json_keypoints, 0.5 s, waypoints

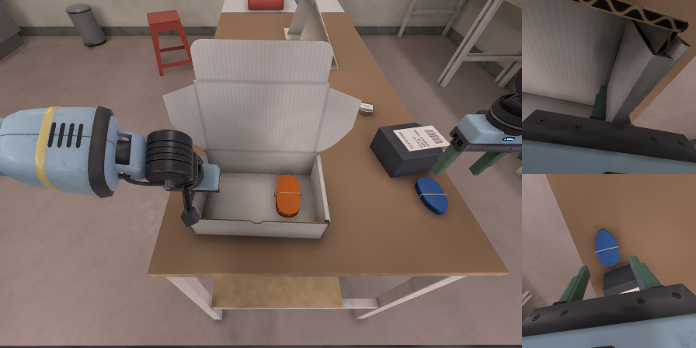R 519 -409 112, 1 1 -100, 0 100 1, 70. L 530 138 20, 36 -2 -93, 4 100 -1, 9. Base. Head 0 52. Camera 207 0 487, 62 0 -78, 0 -100 0
{"right": {"points": [517.7, -410.3, 231.7, 518.9, -454.2, 111.3, 519.3, -364.4, 112.1]}, "left": {"points": [486.7, 140.3, 131.4, 530.8, 152.6, 19.6, 529.7, 123.2, 19.7]}, "base": [0.0, 0.0, 0.000], "head": [-0.002, 0.901]}

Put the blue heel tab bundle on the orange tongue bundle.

{"right": {"points": [522.2, -414.9, 178.4, 522.4, -464.8, 58.4, 522.8, -365.1, 58.3]}, "left": {"points": [485.5, 140.2, 123.4, 531.5, 152.1, 12.3, 530.4, 123.3, 12.5]}, "base": [0.0, -0.1, 0.000], "head": [-0.002, 0.902]}
